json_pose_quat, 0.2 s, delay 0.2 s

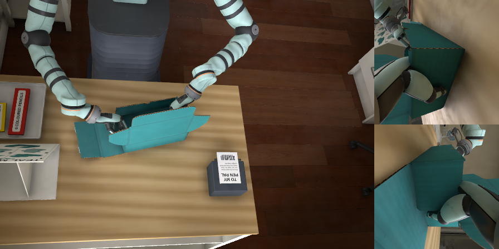R 571 -36 24, 56 36 -74, -24 93 27, 0, tips 13 33 104, 18 41 105, 4 45 105. L 508 182 23, 55 14 -82, -19 98 4, 3, tips 12 -29 104, 17 -44 103, 4 -44 104. Base. Camera 1066 -64 1221, -40 21 -89, 7 98 19
{"right": {"position": [0.571, -0.036, 0.024], "rotation": [0.315, -0.072, 0.931, 0.171], "gripper": 0.000, "thumb": [0.013, 0.033, 0.104], "index": [0.018, 0.041, 0.105], "middle": [0.004, 0.045, 0.105]}, "left": {"position": [0.508, 0.182, 0.023], "rotation": [0.295, -0.086, 0.950, 0.049], "gripper": 0.003, "thumb": [0.012, -0.029, 0.104], "index": [0.017, -0.044, 0.103], "middle": [0.004, -0.044, 0.104]}, "base": [0.000, 0.000, 0.000]}

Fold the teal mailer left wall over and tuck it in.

{"right": {"position": [0.572, -0.035, 0.019], "rotation": [0.318, -0.073, 0.929, 0.172], "thumb": [0.022, 0.060, 0.090], "index": [0.015, 0.021, 0.094], "middle": [0.004, 0.037, 0.101]}, "left": {"position": [0.510, 0.183, 0.019], "rotation": [0.308, -0.076, 0.948, 0.038], "gripper": 0.004, "thumb": [0.012, -0.027, 0.104], "index": [0.016, -0.045, 0.103], "middle": [0.004, -0.045, 0.104]}}
